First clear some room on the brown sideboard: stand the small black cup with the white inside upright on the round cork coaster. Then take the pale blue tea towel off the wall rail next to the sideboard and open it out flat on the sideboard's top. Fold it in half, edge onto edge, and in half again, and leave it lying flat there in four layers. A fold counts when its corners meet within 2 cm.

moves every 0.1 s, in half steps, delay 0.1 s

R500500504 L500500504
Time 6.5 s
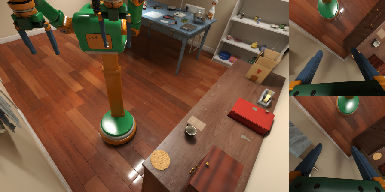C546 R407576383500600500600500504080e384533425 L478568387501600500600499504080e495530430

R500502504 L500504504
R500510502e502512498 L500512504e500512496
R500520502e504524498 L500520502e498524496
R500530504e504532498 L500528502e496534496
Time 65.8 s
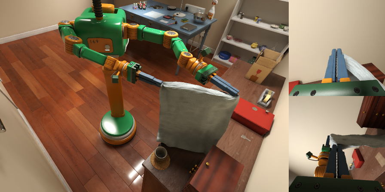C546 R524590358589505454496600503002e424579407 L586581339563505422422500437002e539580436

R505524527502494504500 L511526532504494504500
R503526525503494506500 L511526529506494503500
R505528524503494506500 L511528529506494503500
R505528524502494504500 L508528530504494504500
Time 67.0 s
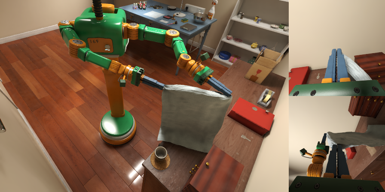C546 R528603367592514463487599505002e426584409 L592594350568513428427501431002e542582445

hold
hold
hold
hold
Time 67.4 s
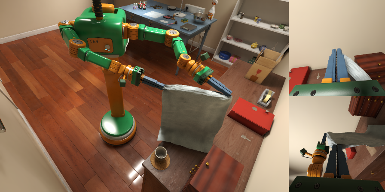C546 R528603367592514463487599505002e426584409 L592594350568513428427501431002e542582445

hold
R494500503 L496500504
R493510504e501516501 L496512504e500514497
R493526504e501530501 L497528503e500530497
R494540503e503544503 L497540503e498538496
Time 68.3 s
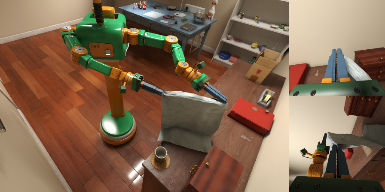C546 R528613367592514463487599505002e426594409 L592605350568513428427501432002e542591445

R493520504e501526501 L497520503e501534499
hold
hold
hold
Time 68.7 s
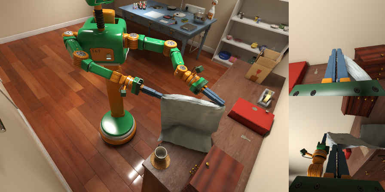C546 R528618367592514463487599505002e426599409 L592609350568513428427501432002e542598445

L499498504
hold
hold
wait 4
R494498500 L494498497500500500500
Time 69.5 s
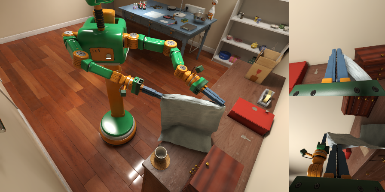C546 R528618367592514463487599505002e426599409 L592609351568513428427501431002e542597445

R491498495500502500500 L491500492500502500500
R486500489500506500500 L487502482500504500500
R483500481500506500500 L482502472500506500500
R481500476500508500500 L479502467500508503500
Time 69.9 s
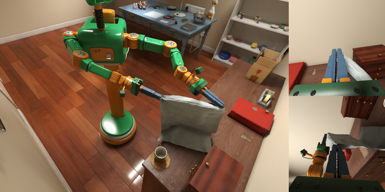C546 R527618365591514461488599505002e426599408 L590610347566514426426501433002e542597443

R480502475500508500500 L476504464500508503500
R481502474500508500500 L475502462500508500500
R479502472501510501500 L475504462500508500500
R478504474501510501500 L476504464500508500500
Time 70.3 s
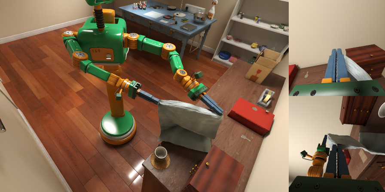C546 R523619358588514455488599507002e425600408 L586611338561515423422500438002e539598437

R480504475500508500500 L478504465500508500500
R481504476500508500500 L479504467500506500500
R482502478499508501500 L481504471500506500500
R485502486 L485502481
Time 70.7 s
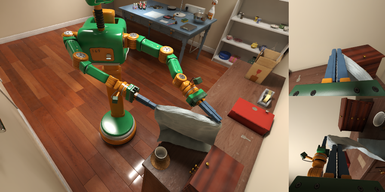C546 R520620351585514450488599508002e426601408 L581612330557516419418500442002e535599429

R490500496500504500500 L491500492500502500500
R492498500 L493498499
hold
hold
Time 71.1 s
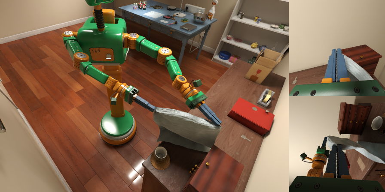C546 R519620349584514448488599508002e426601409 L580613327556516419418500443002e533599426

hold
hold
hold
L494498506
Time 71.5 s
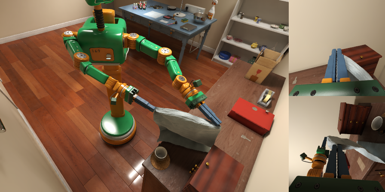C546 R519620349584514448488599508002e426601409 L580613327556516419417500443002e533599426

hold
hold
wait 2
R496500507e503506503 L496500504e498502496
R496510507e503516503 L496510504e497510494
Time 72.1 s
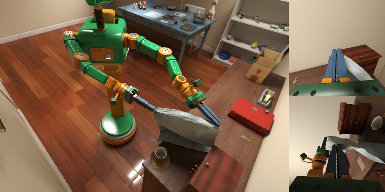C546 R519620349584514448488599508002e426601409 L580613327556516418417500444002e533599426

R494524506e503530503 L496524504e497524494
R496538504e504544504 L497538503e496536496
R496544504e504548504 L497544503500502500500e496542496
R496542504e503546503 L497542503e497544497
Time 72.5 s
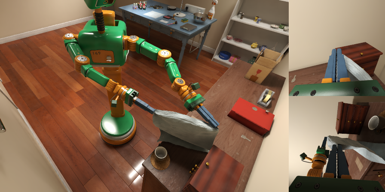C546 R519626349584514448488599508002e426607409 L580618327556516418417500444002e533604426

R494538506e503544503 L496540504e498546496
R494530506e501536501 L496530504e496536496
R494532506e503536503 L496532504e497536494
R494534506e503538503 L496536504e496538496
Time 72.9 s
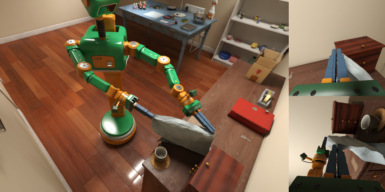C546 R519635349584514448488599508002e426617409 L580628327555516418417500444002e533613426

R496532504e503536503 L496534504e496536496
R496534504e501538501 L497534506e496538496
R494534506e501538501 L499534504e498542496
R494528506e501532501 L497528503e497536494
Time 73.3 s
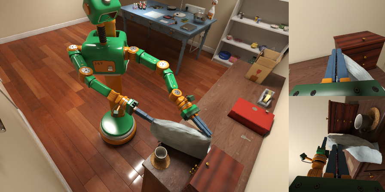C546 R519643349584514448488599508002e427625409 L580636327555516418417500444002e533621426

R494516506e501520499 L496516504e497524494
L496504504
hold
hold
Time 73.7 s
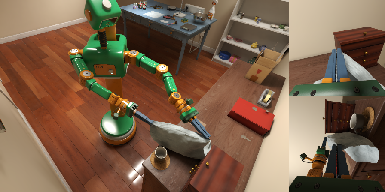C546 R519648349584514448488599508002e426629409 L580640327555516418417500444002e533626426

hold
hold
R499498510501498501500 L500500508500498500500
R500500514 L502500516
R505500521500496500500 L505502524500496500500
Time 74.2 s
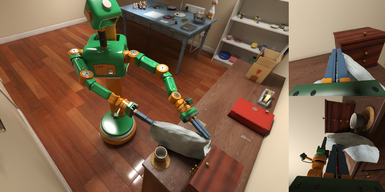C546 R519647349584515448487599508002e426629409 L580640328556516418417500444002e533626427

R508502530500494500500 L511506532500494500500
R509504534501492501500 L515508536501494501500
R509502534501490501500 L517508538503492500500
R511502535501490501500 L515508539503492500500
